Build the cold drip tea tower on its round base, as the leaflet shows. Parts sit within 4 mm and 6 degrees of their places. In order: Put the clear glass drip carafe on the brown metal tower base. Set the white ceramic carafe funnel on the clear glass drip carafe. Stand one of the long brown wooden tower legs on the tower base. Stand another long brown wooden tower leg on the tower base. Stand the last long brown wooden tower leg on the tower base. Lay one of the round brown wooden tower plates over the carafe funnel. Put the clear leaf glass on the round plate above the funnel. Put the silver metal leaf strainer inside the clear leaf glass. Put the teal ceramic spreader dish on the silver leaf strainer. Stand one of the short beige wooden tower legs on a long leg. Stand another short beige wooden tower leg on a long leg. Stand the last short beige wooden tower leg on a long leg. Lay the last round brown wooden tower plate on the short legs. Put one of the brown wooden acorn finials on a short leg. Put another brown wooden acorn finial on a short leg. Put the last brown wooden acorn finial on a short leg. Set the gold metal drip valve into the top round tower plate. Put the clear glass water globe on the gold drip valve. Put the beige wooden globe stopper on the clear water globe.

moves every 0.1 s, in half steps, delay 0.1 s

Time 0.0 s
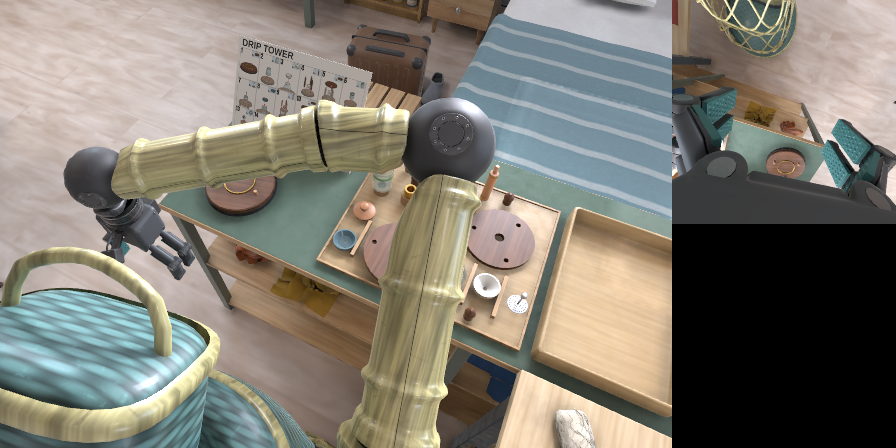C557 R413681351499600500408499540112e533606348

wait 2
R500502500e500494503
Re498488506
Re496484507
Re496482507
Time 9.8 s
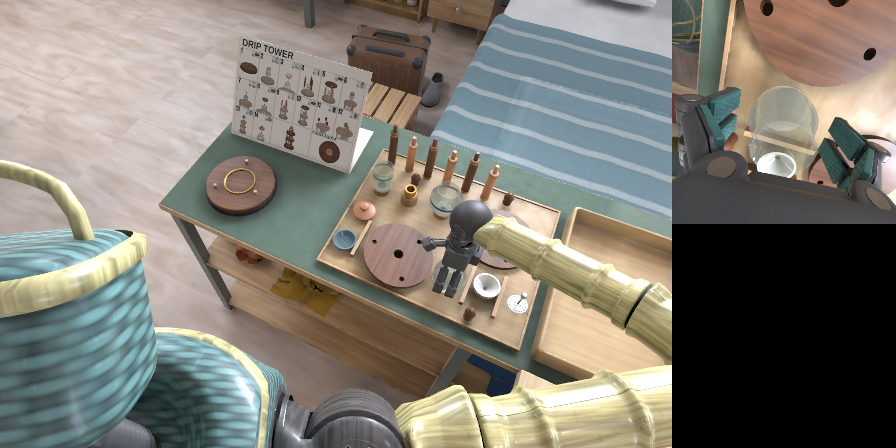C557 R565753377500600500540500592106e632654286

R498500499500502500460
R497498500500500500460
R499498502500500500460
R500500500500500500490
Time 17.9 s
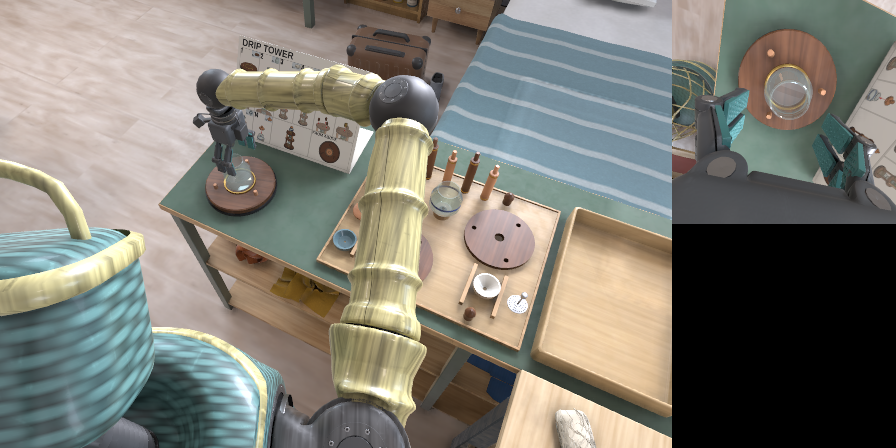C557 R432728452500600501541500591092e530632392

R588490454e594488472
R592494452
R597498451
R597500451
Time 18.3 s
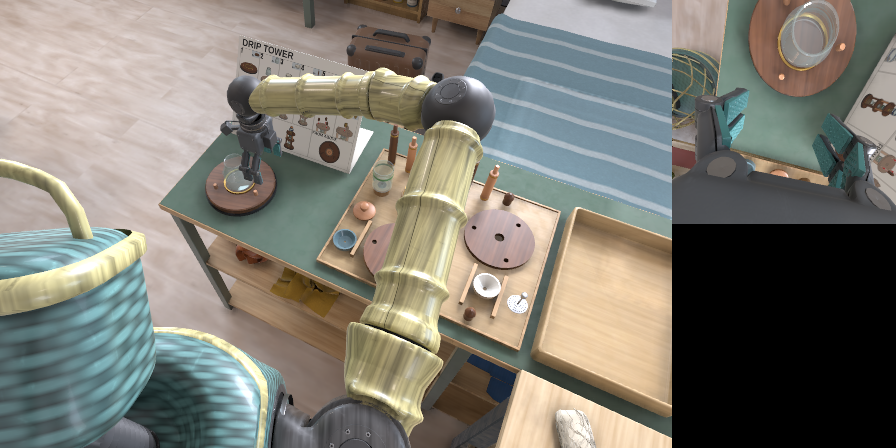C557 R452726441499600501541500591092e551629384

R595502449
R594504451
R595506452
R595506452
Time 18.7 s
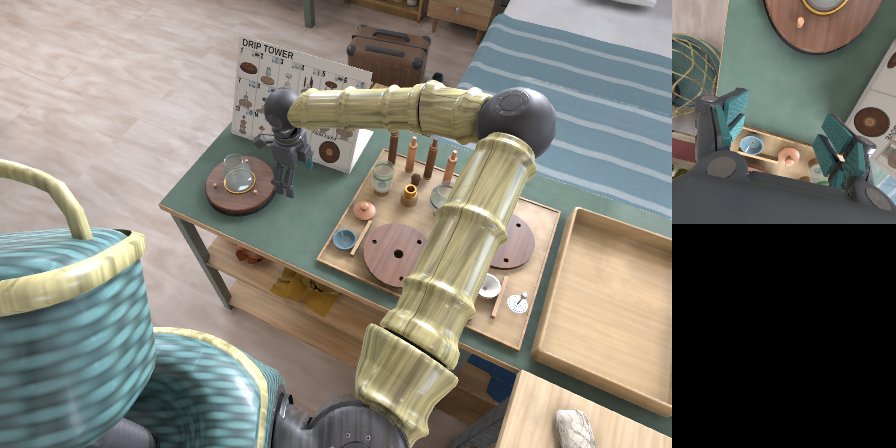C557 R473727431499600501541500591092e571627374

R595506449
R595506449
R594506451e579510434
R595506452e582518428
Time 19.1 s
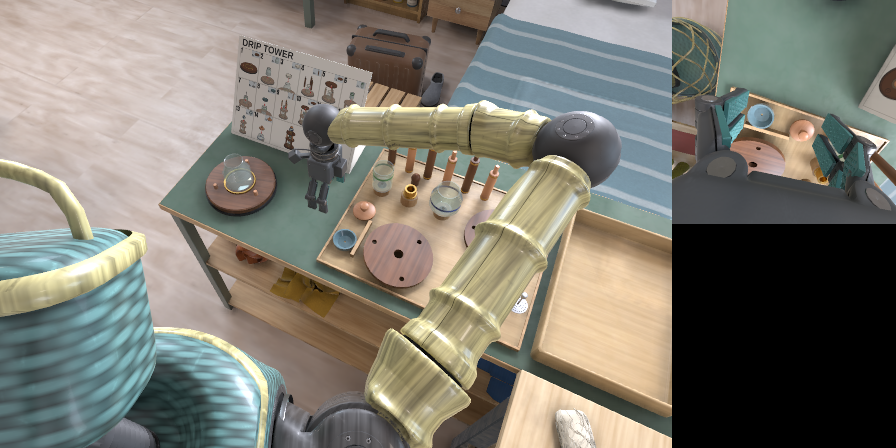C557 R494728420499600501541500591092e590627359

R595506452
R595506452
R594506451
R594504451
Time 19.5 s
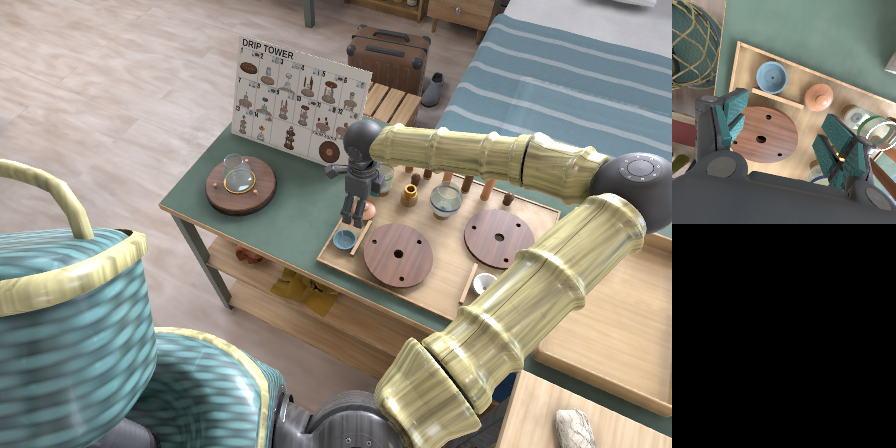C557 R516729409499600500541500591092e607631341

R592504452
R592506452
R594506451
R594504451e551538396
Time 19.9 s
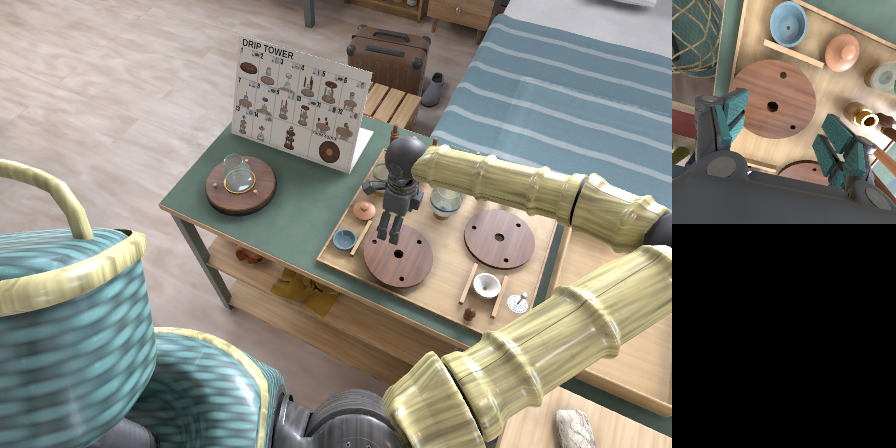C557 R536731398499600500541500591092e620636320

R594506451e548548394
R594508454
R594508454
R594510451500500497500
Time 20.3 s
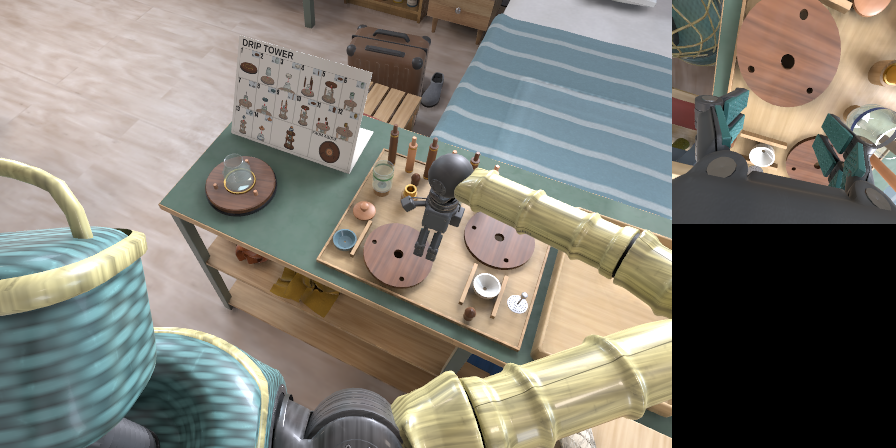C557 R557732388499600500541500591092e630647295

R594512451
R592516452
R590520455
R580524460
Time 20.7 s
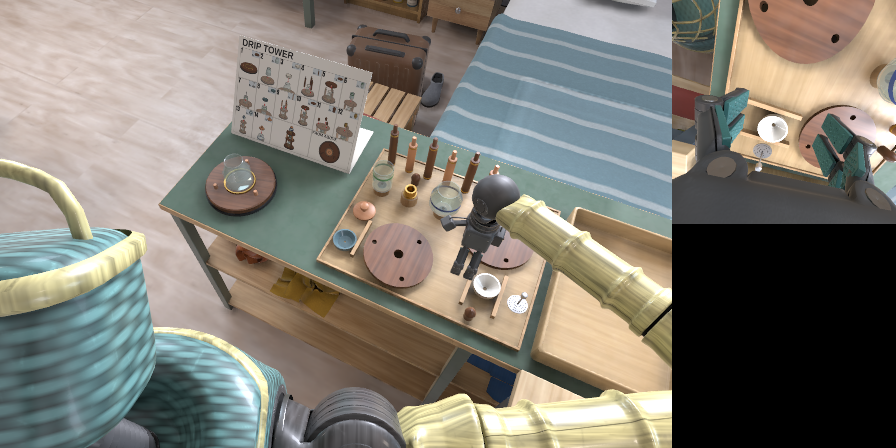C557 R575735378499600500540500591092e633656277

R568532466
R546540476
R520544488
R506540500
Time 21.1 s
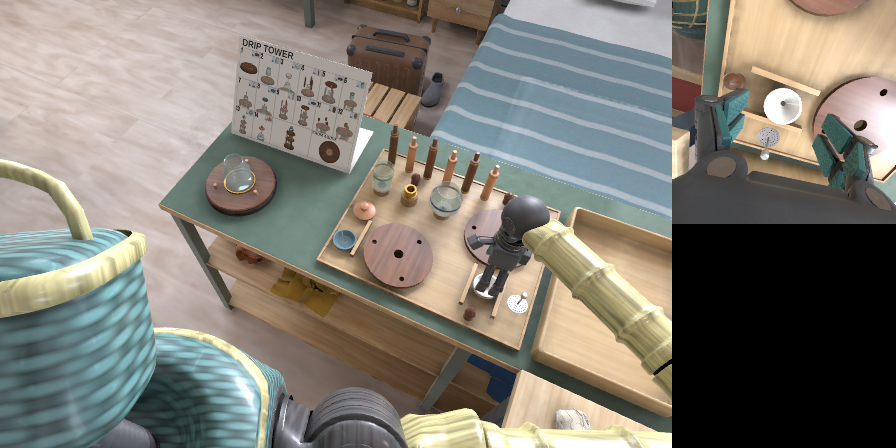C557 R588744372500600500540500591092e633665262

R500532500
R498520499
R498510499
R499506502
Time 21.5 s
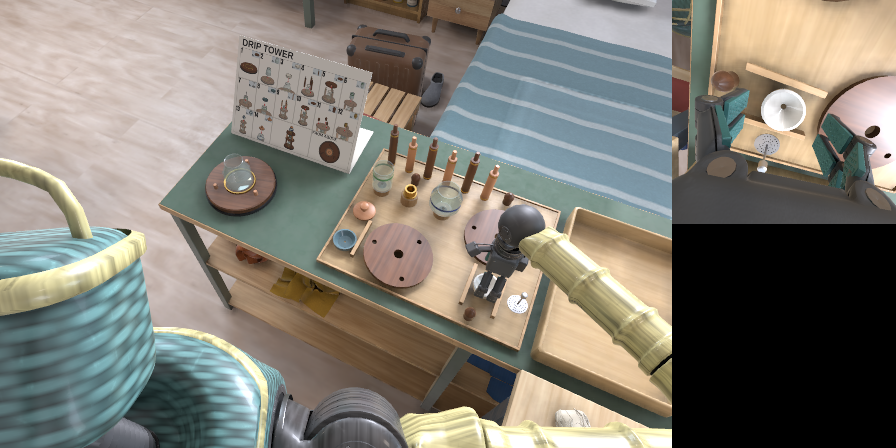C557 R589749371500600500540500591092e633665263

R499502502
hold
R497498500
hold
R500500500500500500493
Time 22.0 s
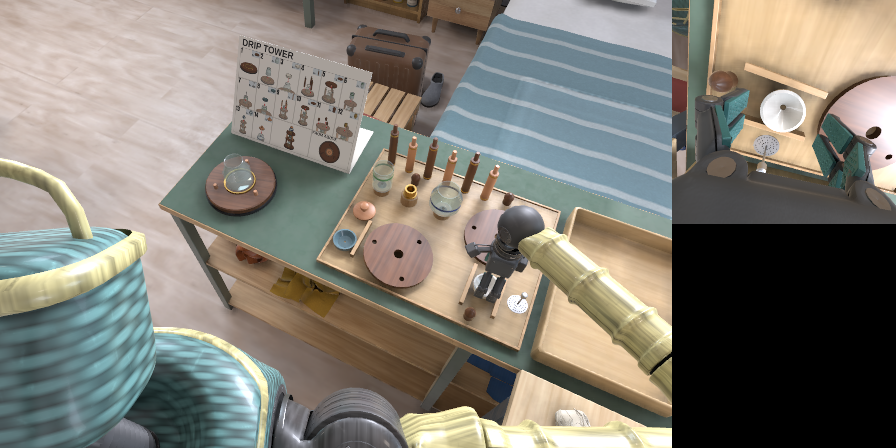C557 R588750372500600500540500591092e633664264

R501504498
R500514497500500500486
R498524499
R500528500
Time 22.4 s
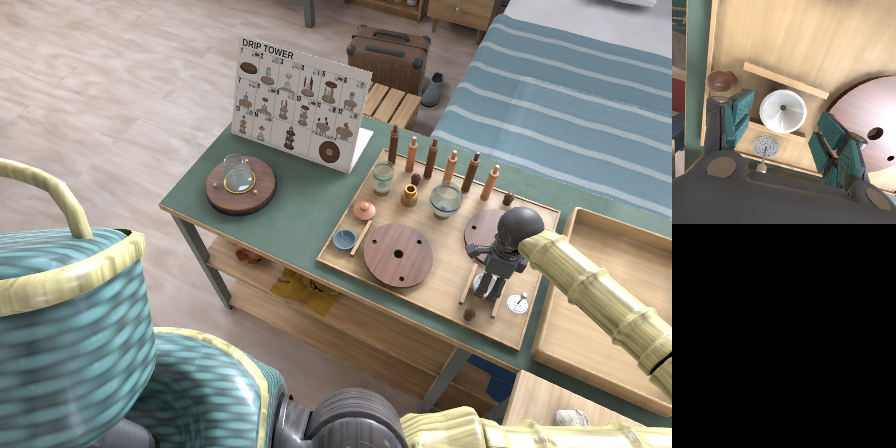C557 R589752371500600500540500591078e633664264

R498526499
R498522499
R499512502
R499504502
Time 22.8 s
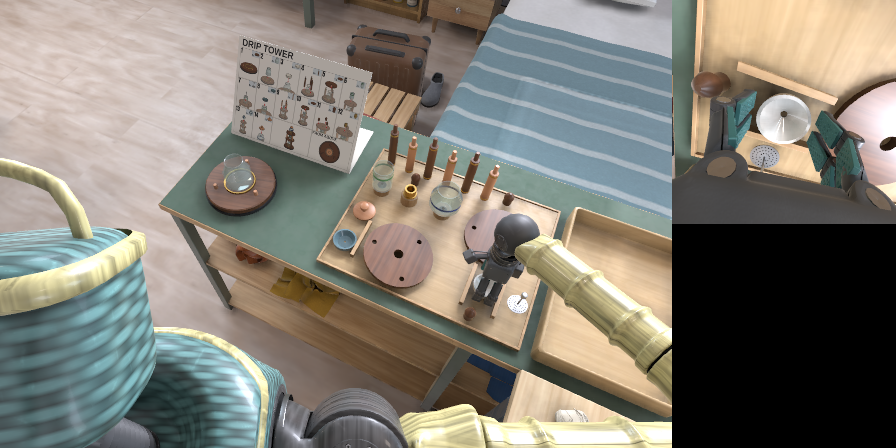C557 R589758371500600500540500591078e633663266

hold
R498500499500500500460
R498500499500500500460
R500498500500500500460
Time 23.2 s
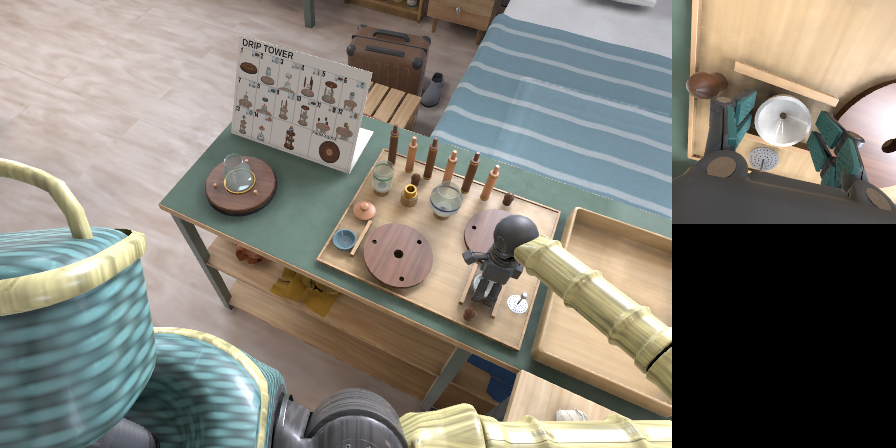C557 R589758371500600500540500591076e633663266

R500498500500500500460
R500498500500500500490
R497498500500500500490
R497498500500500500490
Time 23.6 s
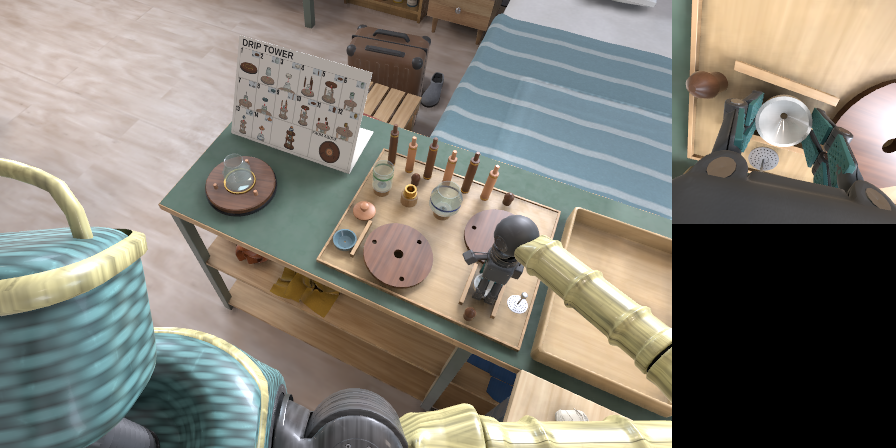C557 R589758371500600500540500591062e633663266

hold
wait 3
R498494499
R498488499
R493476502
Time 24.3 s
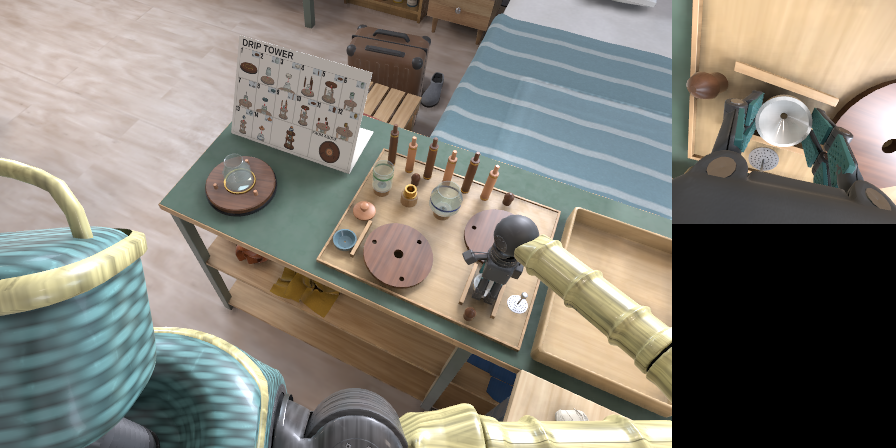C557 R589758371500600500540500591062e633664266

R485464508
R463456519
R440454528
R424454538
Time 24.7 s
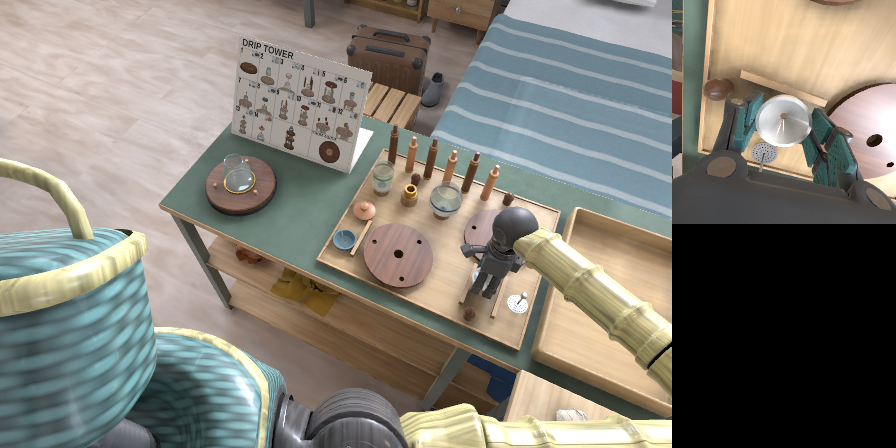C557 R583750374500600500540500591062e633660271

R414458543
R409462546
R408466548e482452602
R408468548e477454598
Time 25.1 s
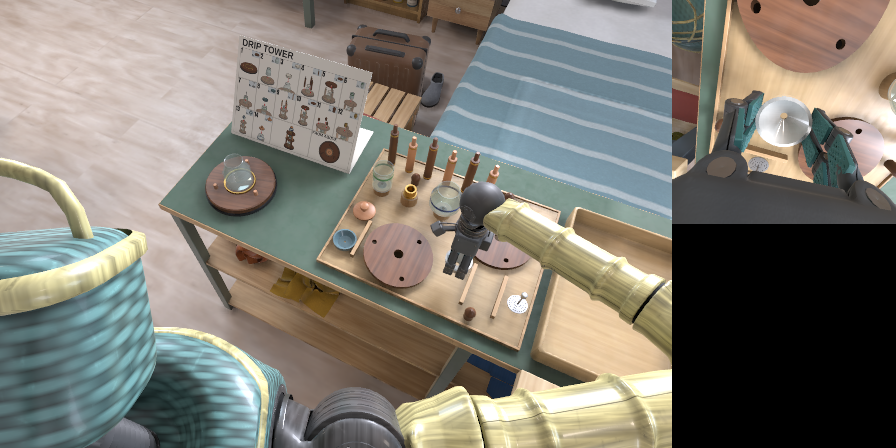C557 R564741384500600500540500591062e631649293

R407470545e469452602
R409470546e464452598
R406470546e457452600
R406474546e454462598
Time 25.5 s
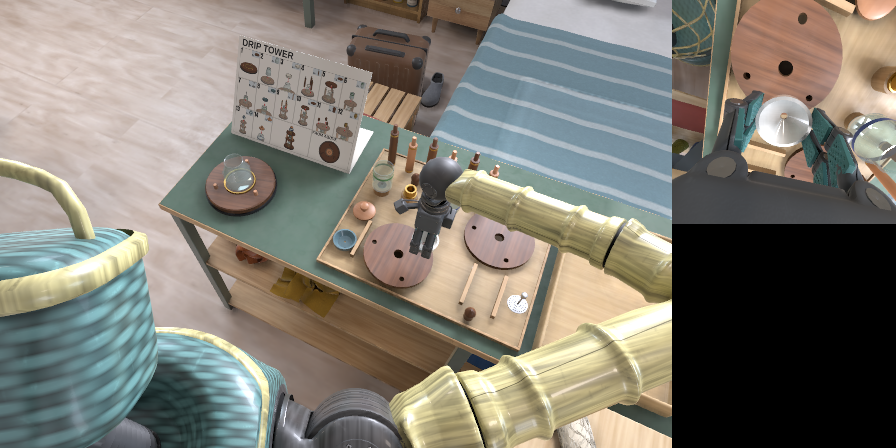C557 R544735394500600500541500591062e622638316

R406472549
R408474548
R408474548
R406474546
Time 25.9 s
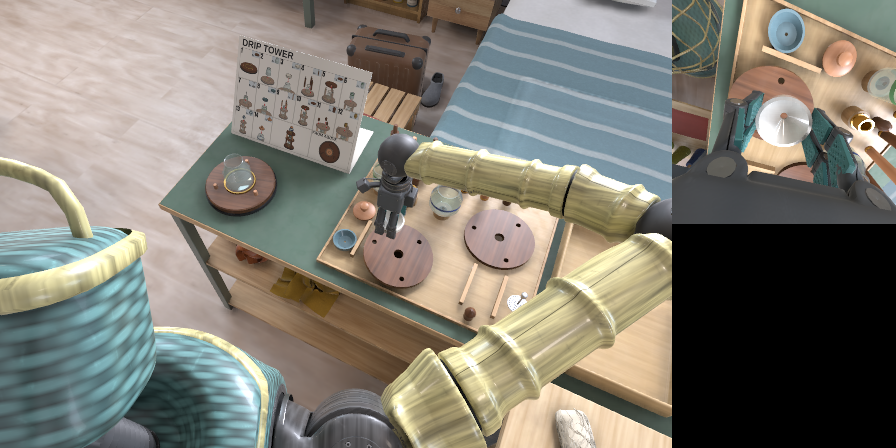C557 R524729405500600500541500591062e610630337

R406474546
R408472548e430480577
R408472548e428482573
R409474546e428482567
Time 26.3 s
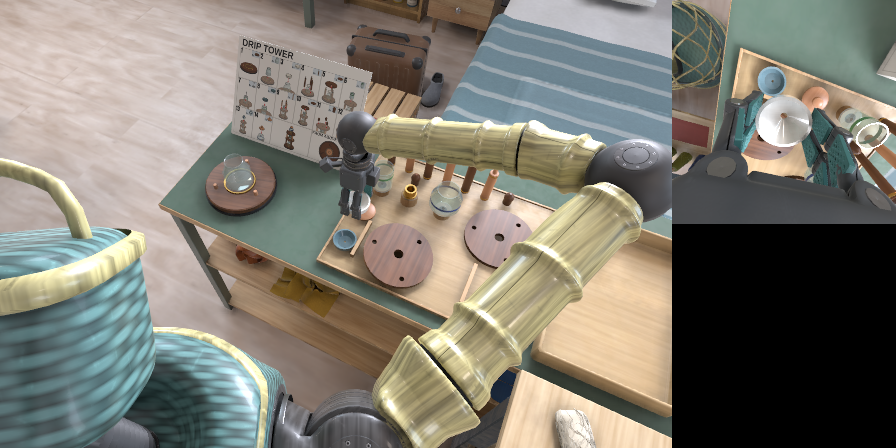C557 R503723416500600499541501591062e594624354

R408474548e425482565
R406474546e422486562
R406474546e423488558
R408474548
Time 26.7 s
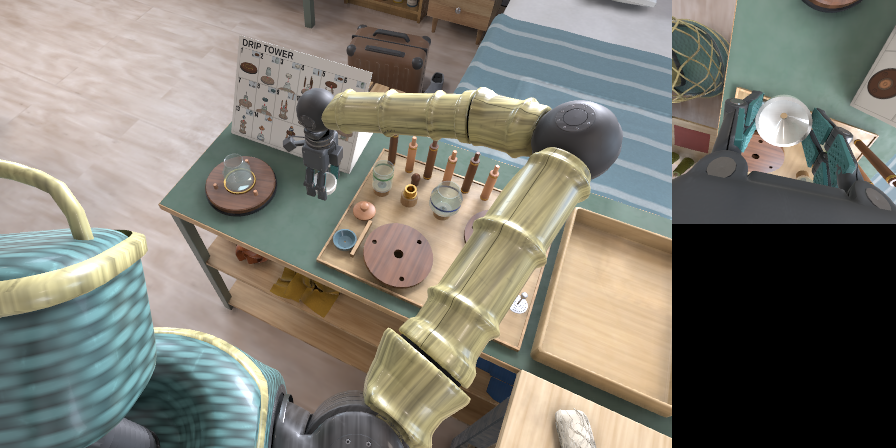C557 R482718426500600499541500591062e576621368

R409476546
R408478548
R408478548
R406480546
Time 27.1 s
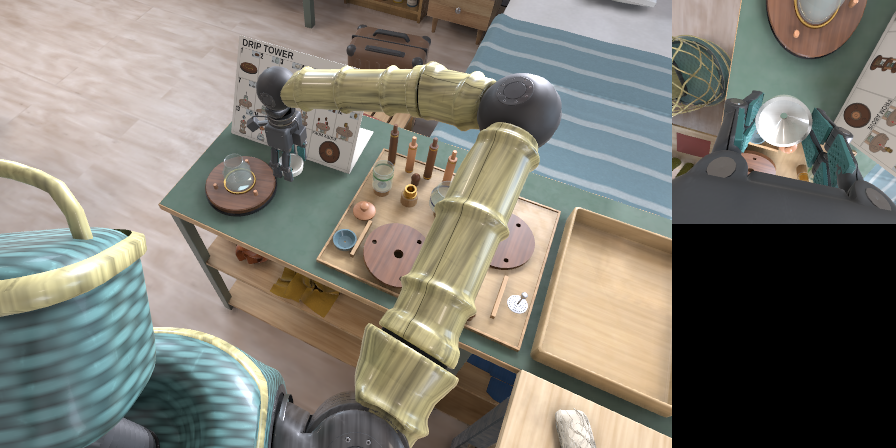C557 R464713436500600499541501591062e562619376

R406484546
R405490548
R406496549
R410506547
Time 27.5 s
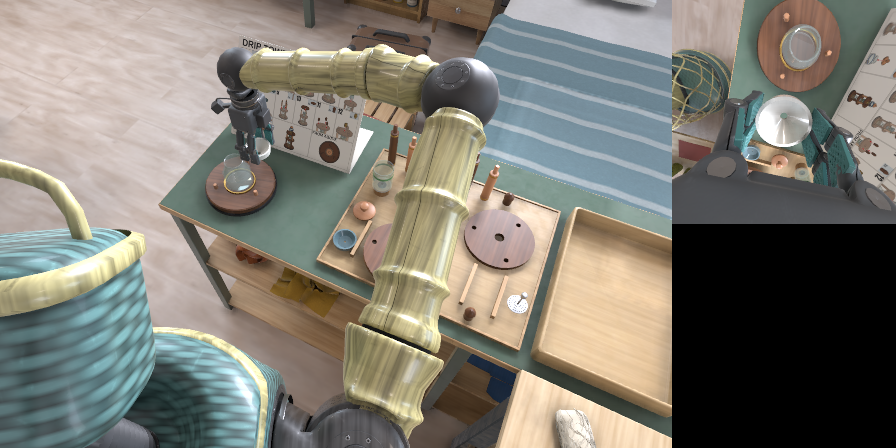C557 R440710447500600499541501591062e536620387

R420518542
R441536529
R465550520
R487554510
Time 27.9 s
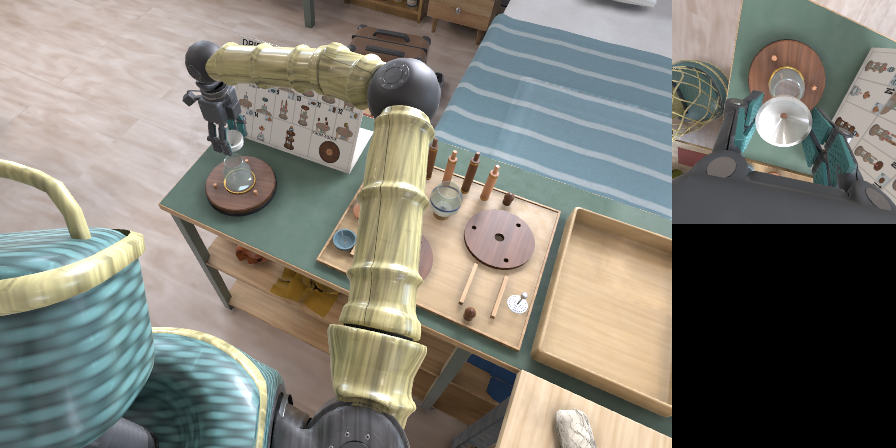C557 R426714455500600499541501591062e523625391

R499548502500500500500
R501538498
R500526500
R503516500
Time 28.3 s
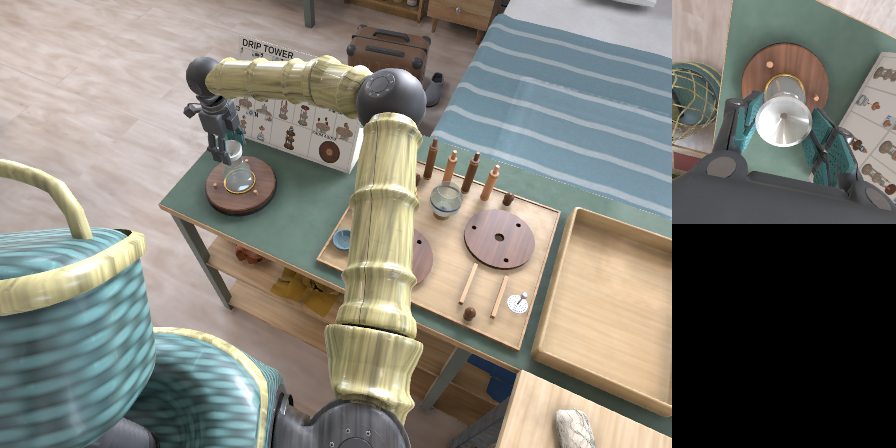C557 R423725456500600499541500591062e519631393

R503508500
hold
hold
hold
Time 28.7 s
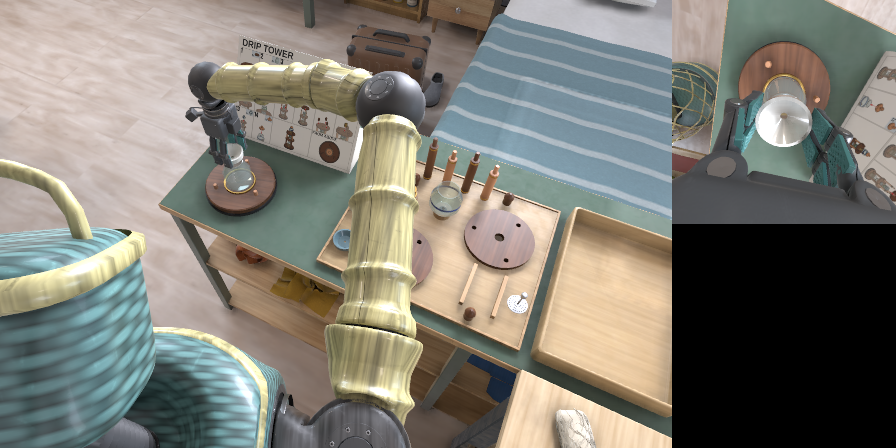C557 R424727456500600500541500591062e519632394

hold
hold
R501500498
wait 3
R498504499
R497510497
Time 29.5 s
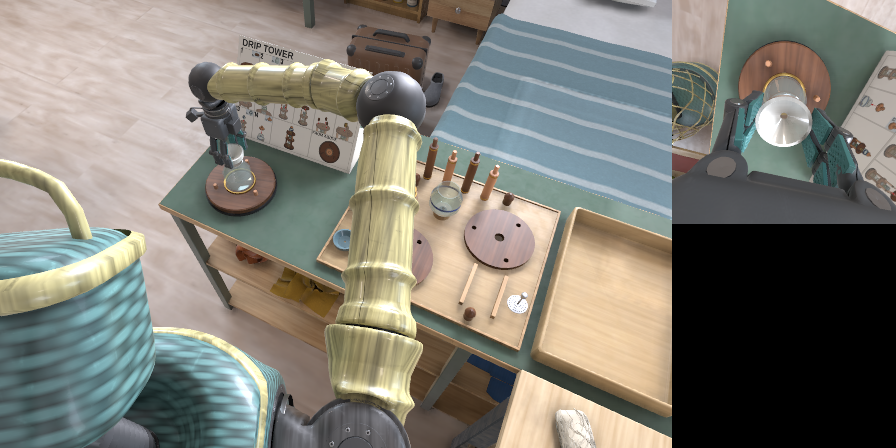C557 R424727456500600500541500591062e520632394

R498518499
R500522500
R500518500
R498510499
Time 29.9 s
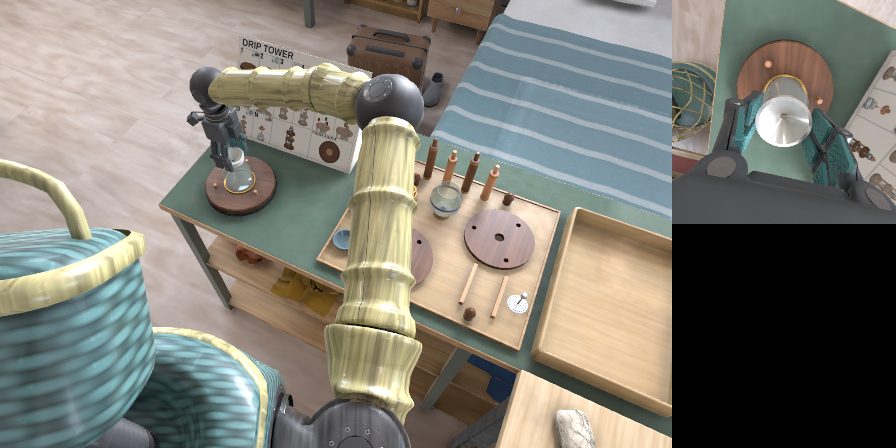C557 R424731456500600499541500591062e519635394

hold
hold
hold
R500502500500500500515
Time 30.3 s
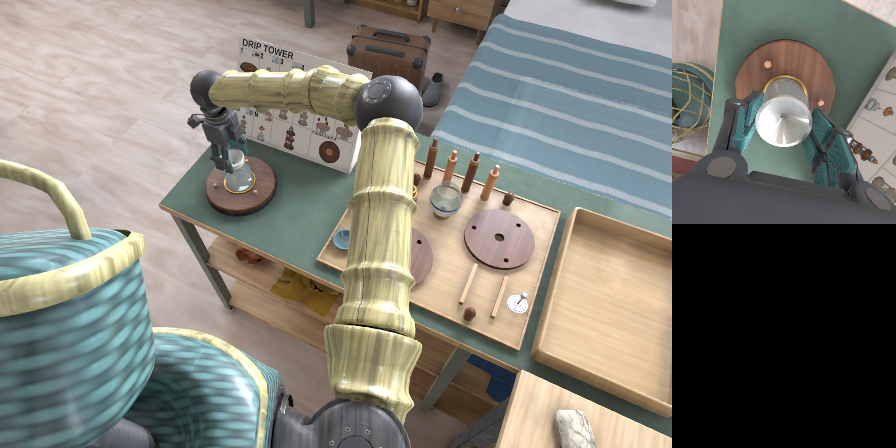C557 R424732456500600500541500591062e519635394

hold
hold
hold
R500498500
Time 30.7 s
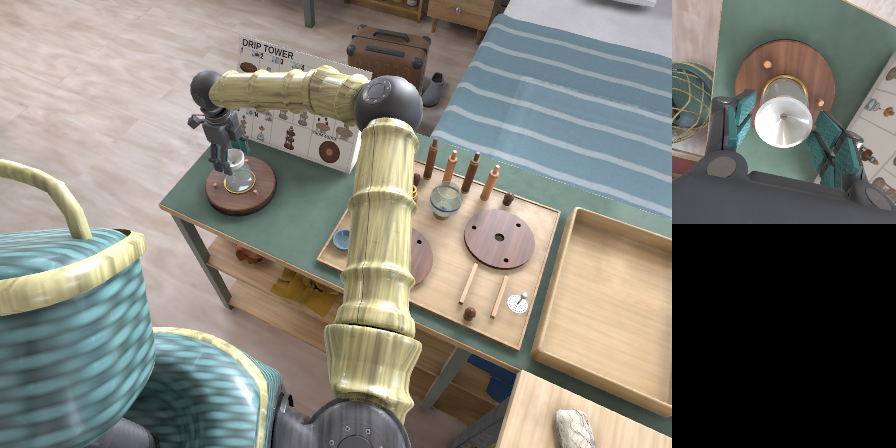C557 R424732456500600500541500591077e519635394

R500494500
R500490500
R500476500
R506464500
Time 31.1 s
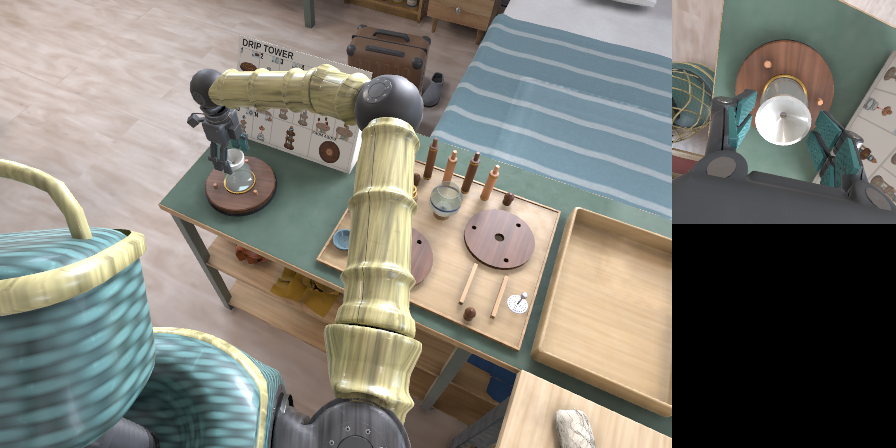C557 R424731456500600500541500591077e519634394

R526452503
R549450507500500500496
R571452512
R586460515499500502495
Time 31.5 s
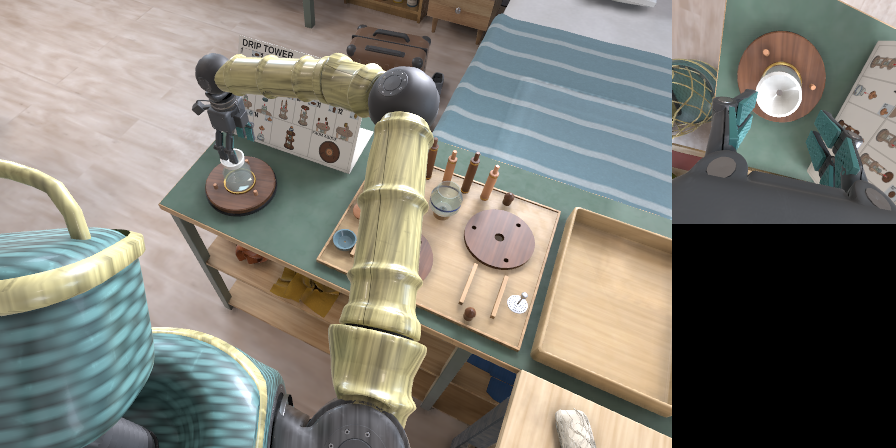C557 R434719458500600500541500591073e528627391

R594468516
R596472516
R601476517498500499497
R601480517500500497495
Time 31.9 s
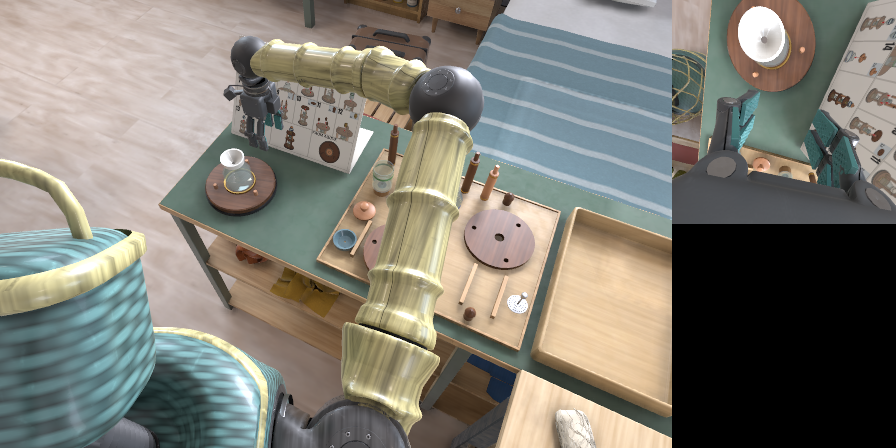C557 R455713461499600500541501591068e544625386

R600480518
R600480518500500500500
R601480517
R601480517498500499495
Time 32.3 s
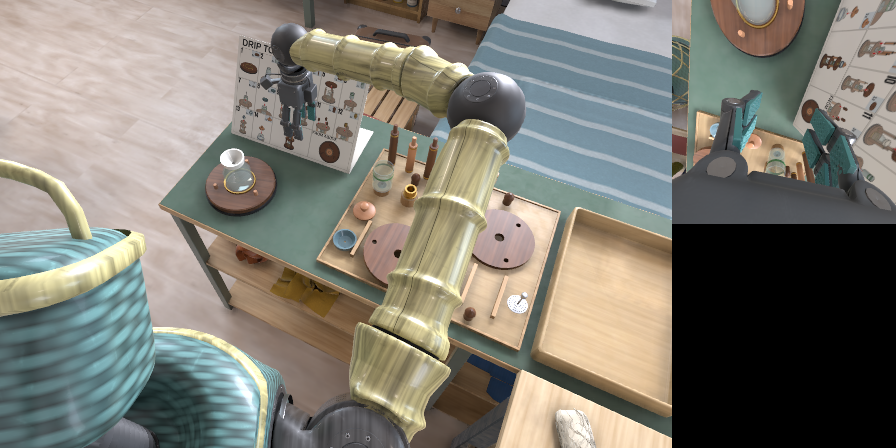C557 R478708465499600500541500591066e558623380

R598480517
R600480518
R601478517
R600480518500500500495
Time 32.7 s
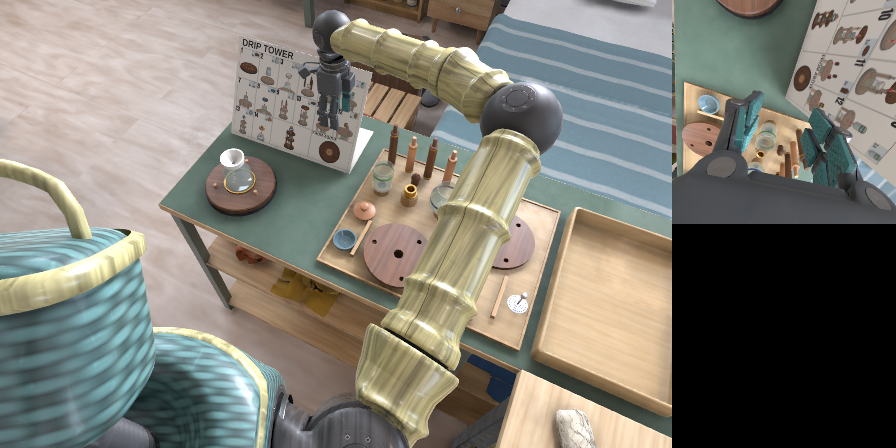C557 R500704469500600499540501591061e569623374

R600482518e543510474
R600486518
R596492516501500498500
R589498515501500498496
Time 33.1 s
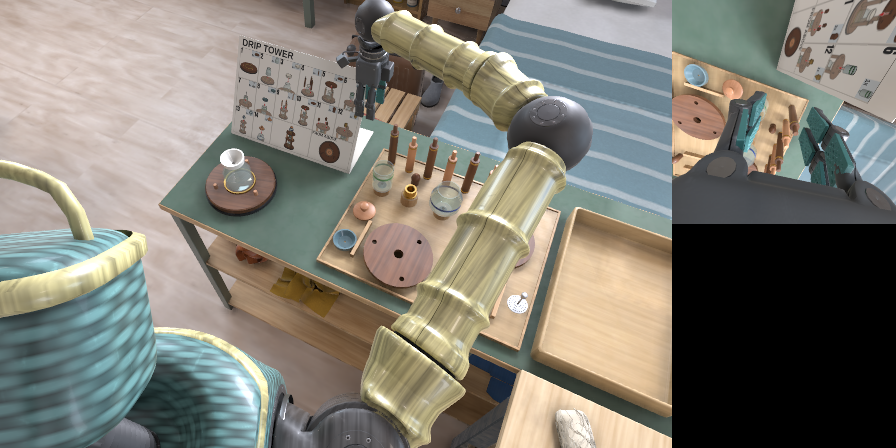C557 R523701473499600500540501591056e578625368

R575514513
R559530511
R532540506
R507540501
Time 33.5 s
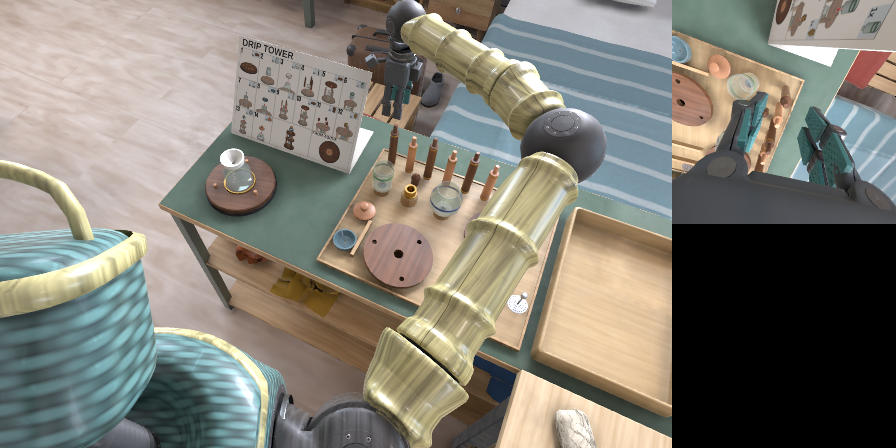C557 R536707476500600500540500591052e582629366

R497534500
R497526500
R498516499
R498508499
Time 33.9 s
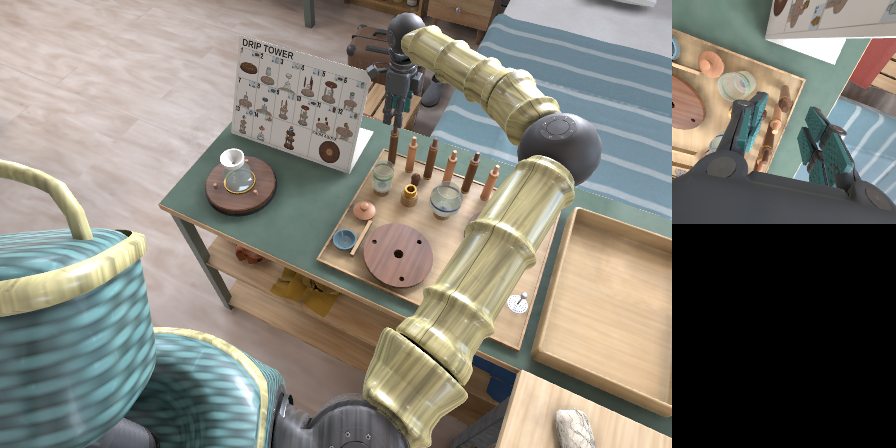C557 R536713476500600500540500591052e582632367

hold
hold
hold
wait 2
R497500500
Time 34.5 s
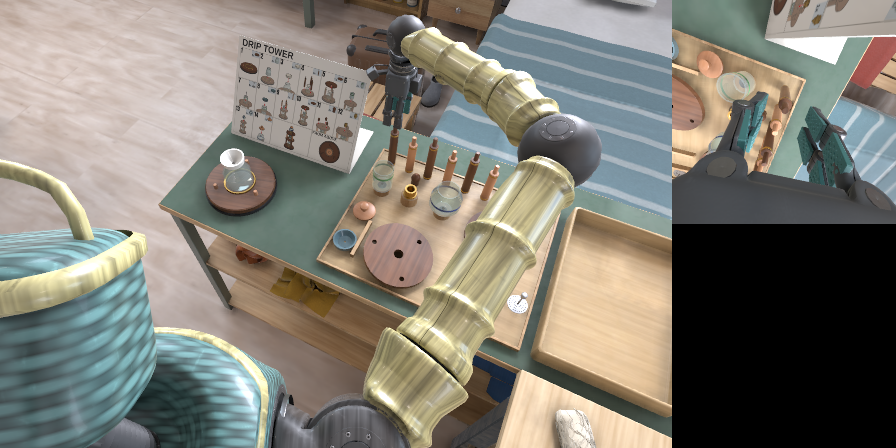C557 R536713476500600500540500591052e582632367

hold
hold
hold
R500504500
R500514503
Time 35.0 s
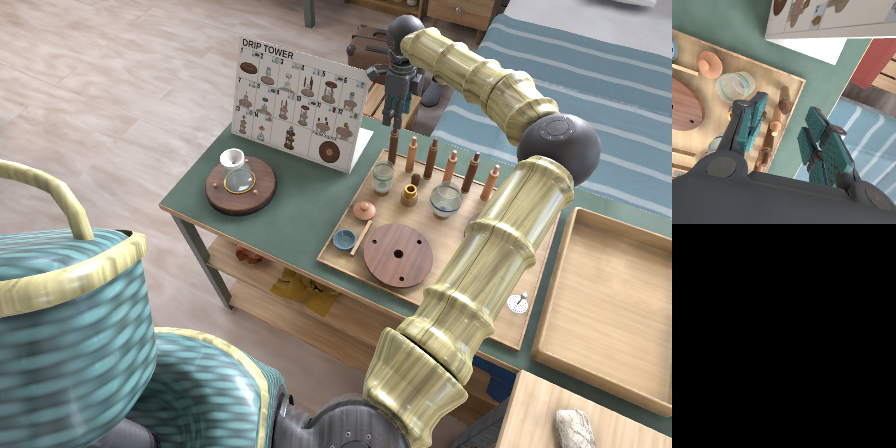C557 R536714476500600500540500591052e582632367

R500536503
R502556501
R502558501
R500550500
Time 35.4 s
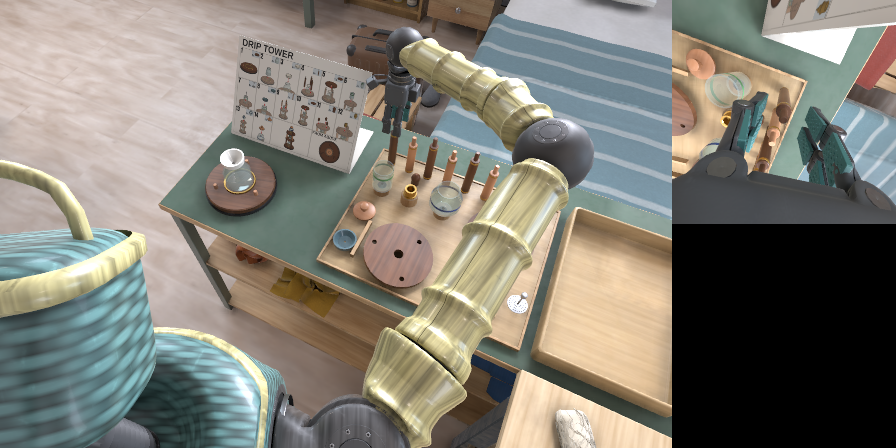C557 R536723476500600500540500591052e581635369

R498540499
R498532499
R498522499
R498512499
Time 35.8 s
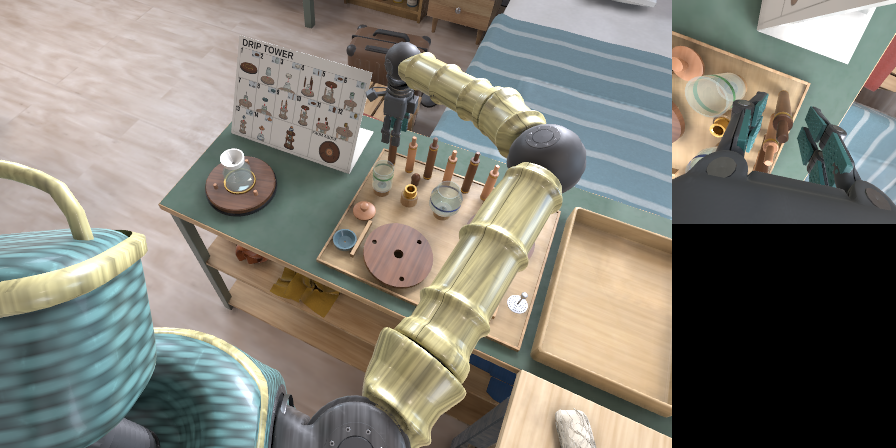C557 R536732476500600500540500591052e581640370

hold
hold
R500498500500500500460
R500498500500500500460
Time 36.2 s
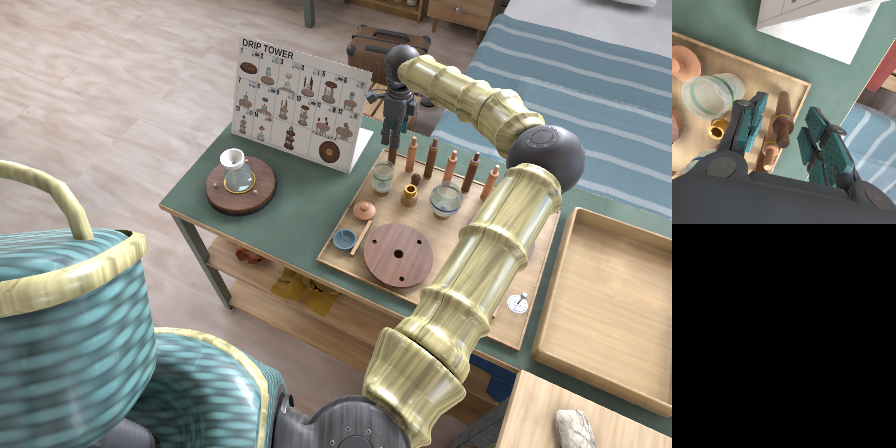C557 R536733476500600500540500591048e581640370

R498500499500500500460
R498500499500500500472
hold
hold
hold
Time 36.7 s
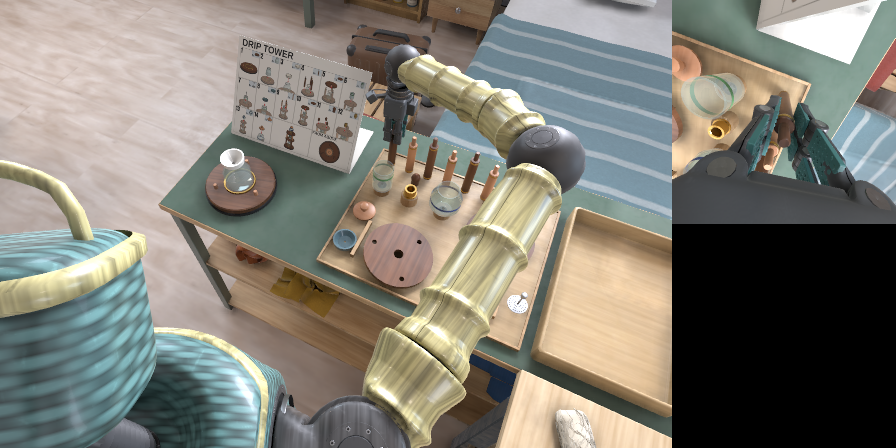C557 R536733476500600500540500591020e581640370

hold
R497496500
R497490500
R500478500
R498464499
R498446499
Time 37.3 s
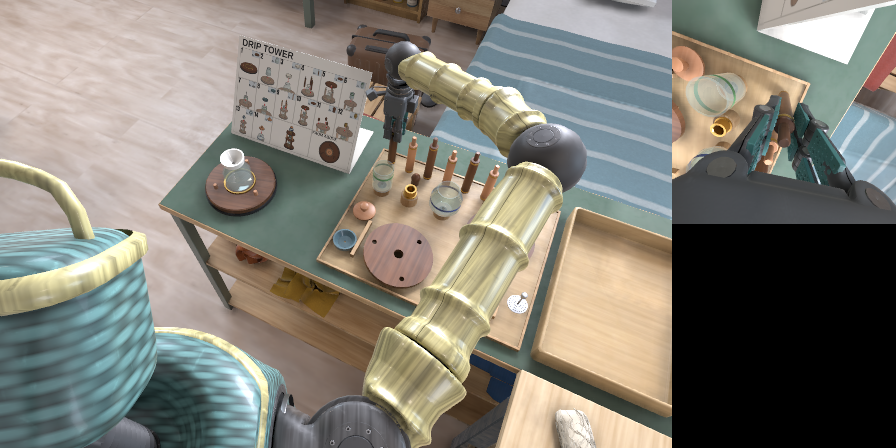C557 R536728476500600500540500591020e581638369

R497432497
R493414496
R487404494500498500500
R473402488
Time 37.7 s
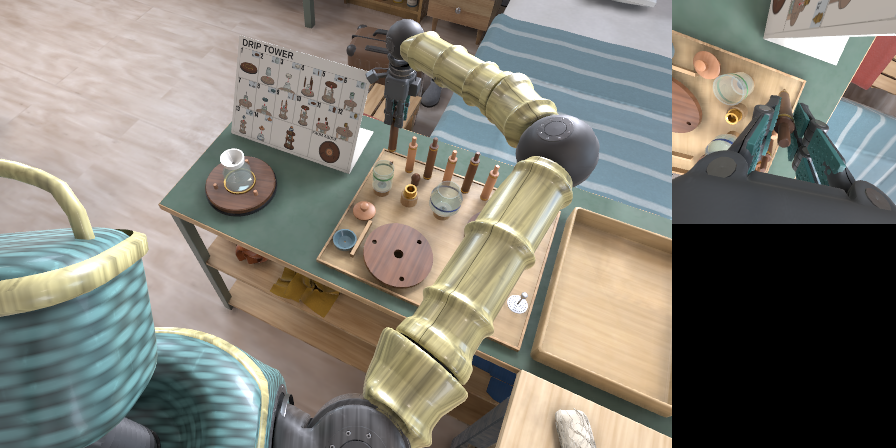C557 R535713476500600500540500592020e582633368

R459410481498496499500
R437430473498494499500
R419452466500492500500
R411466459500492500500e487478502
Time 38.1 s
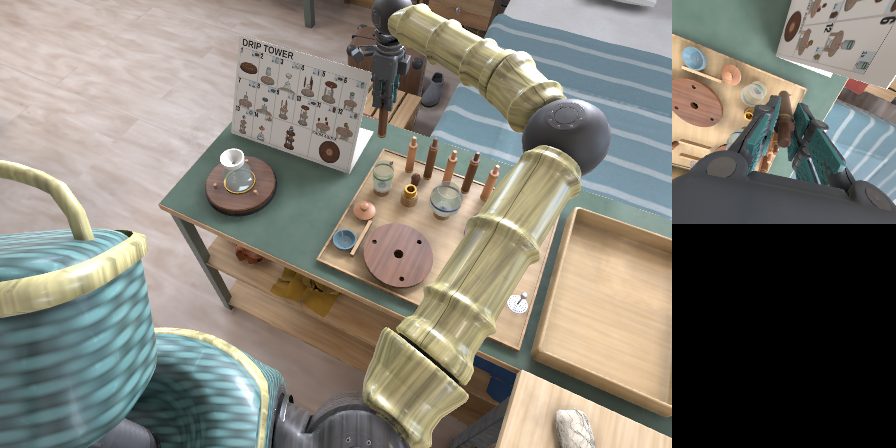C557 R522695470500600501536499593020e580621366

R408472457497492500500e484484507
R405474457499492502500
R404476459500490500500
R403474460500490500500
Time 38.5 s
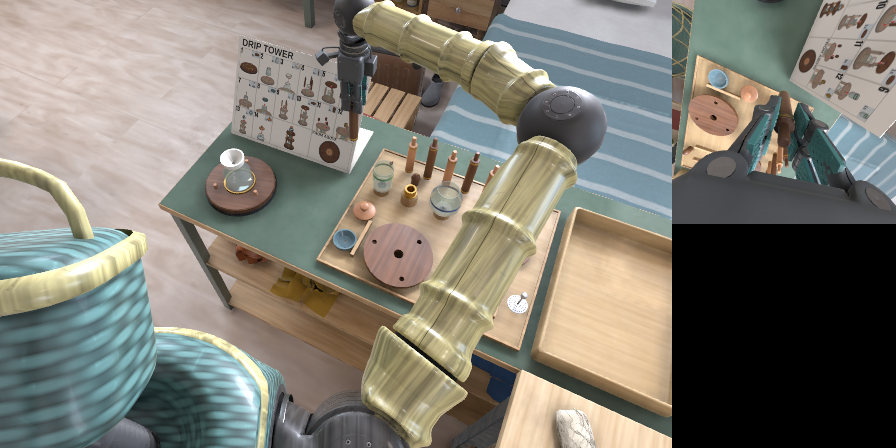C557 R501689461500600500530499595020e576616367

R404474461499492502500
R402476464499492502500
R402480470500492500500
R397482476500490500500
